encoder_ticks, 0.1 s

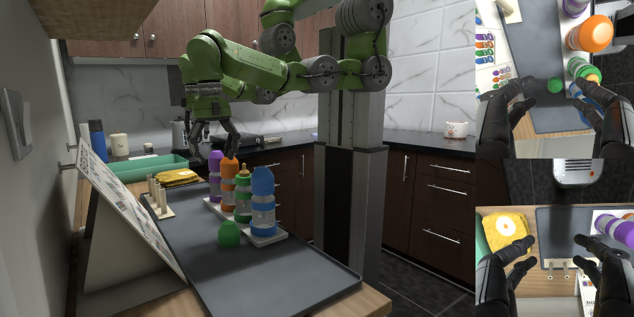R joints 4 -32 90 59 107 163 14, 443 -220 221, 0 0 -100, 1 100 0, 56, tips 19 -36 147, 18 36 147, -18 36 147, -18 -37 147. L joints -10 -7 86 30 54 -139 54, 526 121 209, 0 0 -100, -99 16 0, 57, tips 19 37 147, 18 -36 147, -18 -36 146, -18 36 146. Torso joints 836. Base. Camera 804 759 354, -46 -86 -22, -87 48 -5
2088,1689,3075,2720,3266,3898,2207,56,19,-36,147,18,36,147,-18,36,147,-18,-37,147,1937,1965,3030,2385,2659,461,2663,57,19,37,147,18,-36,147,-18,-36,146,-18,36,146,836,0,0,2048

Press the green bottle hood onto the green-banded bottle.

2088,1689,3075,2720,3266,3898,2207,56,19,-36,147,18,36,147,-18,36,147,-18,-37,147,1969,1985,3021,2340,2616,524,2909,57,19,36,146,18,-36,147,-18,-37,147,-18,36,146,836,0,0,2048
